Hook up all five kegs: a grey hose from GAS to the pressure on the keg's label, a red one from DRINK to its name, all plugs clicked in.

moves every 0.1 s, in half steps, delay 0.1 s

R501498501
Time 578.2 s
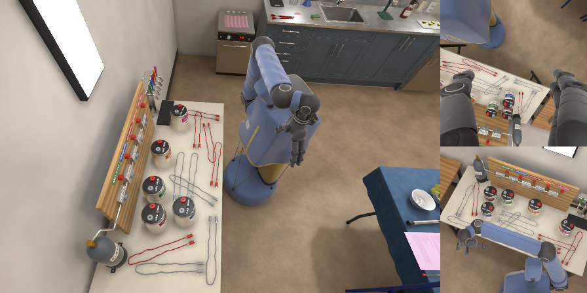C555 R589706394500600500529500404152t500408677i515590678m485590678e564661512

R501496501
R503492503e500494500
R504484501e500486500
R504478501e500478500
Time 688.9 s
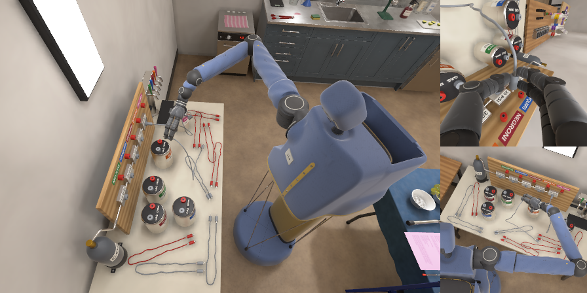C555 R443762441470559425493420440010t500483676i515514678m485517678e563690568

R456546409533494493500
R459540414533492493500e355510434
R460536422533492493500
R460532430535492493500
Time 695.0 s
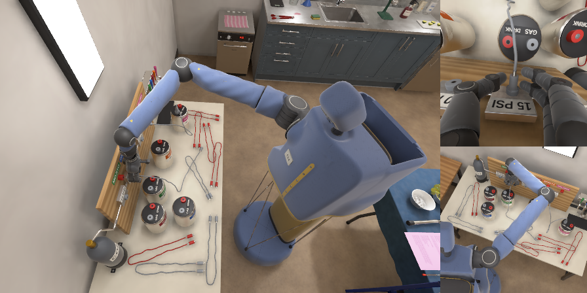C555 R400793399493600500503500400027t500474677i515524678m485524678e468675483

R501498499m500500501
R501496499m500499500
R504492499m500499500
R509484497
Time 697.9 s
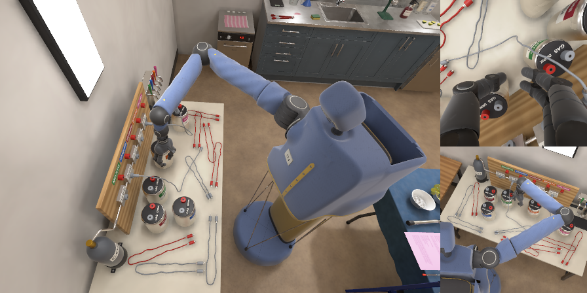C555 R436795426496600492433492427028t500474676i515524678m485524678e493680525

R569546583493548496500
R568546582494546494500e586528575
R565548582494546494500
R565548582493548493500
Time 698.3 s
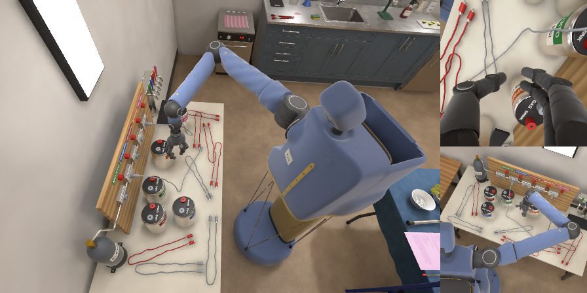C555 R450806444496599488411491456028t500474676i515524678m485524678e512688542

R567548583493548496500
R567546583493548496500
R567546580493546496500
R564544577493546496500
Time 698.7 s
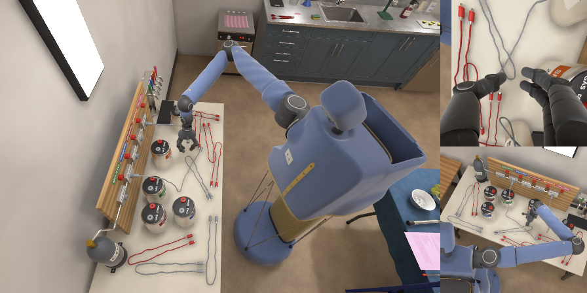C555 R465818464495599484400494495028t500474676i515524678m485524678e533693556

R560540573496542496500
R553536566496538496500
R546532556496534499500
R542528549496528499500e569506519
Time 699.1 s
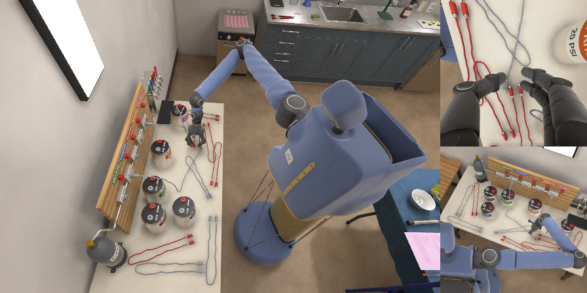C555 R476826478493598482403497523028t500474676i515524678m485524678e552695564

R535520539497522497500e554508515
R525514529499518499500
R514506514500510500500
R507500504
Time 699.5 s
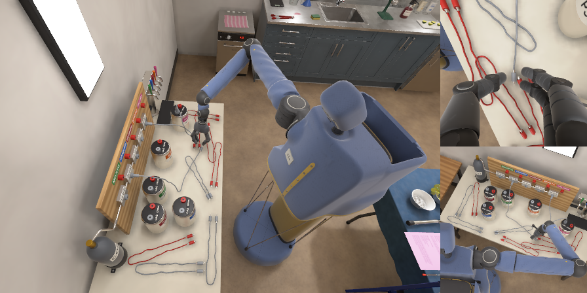C555 R484833489492598481409500541028t500474676i515524678m485524678e564696568

R503498500500500500500
hold
R503500500501500499500
R507514507507498496500
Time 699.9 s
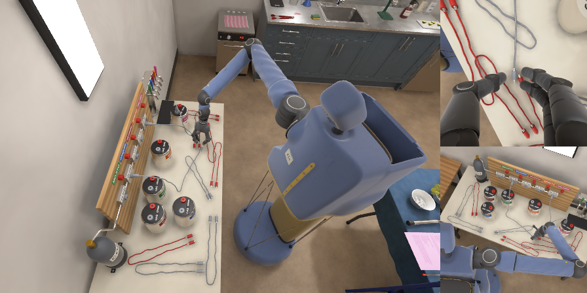C555 R485834490491598481410500544028t500474676i515524678m485524678e565696568

R508530517514498495500
R510546524520498492500
R511552526521498490500
R508546517519498490500
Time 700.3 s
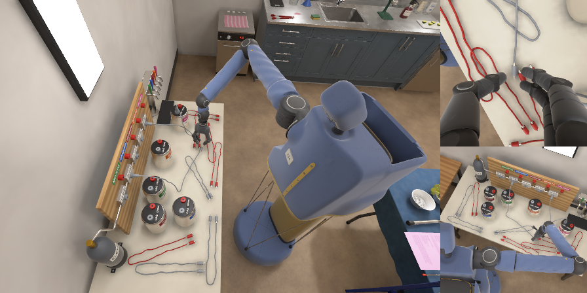C555 R486840494495599490410500543028t500474676i515524678m485524678e557696566

R507536510514498495500
R506520503509498497500
hold
hold
